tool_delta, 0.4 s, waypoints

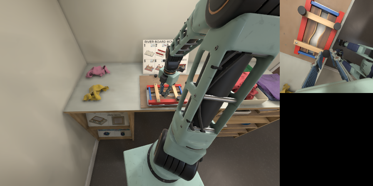R 157 526 435, 1 100 0, 63 0 -77, 28. Base. Camera 669, 0 77 64, 100 0 0

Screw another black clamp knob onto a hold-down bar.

R478484527501499471491 B500500500
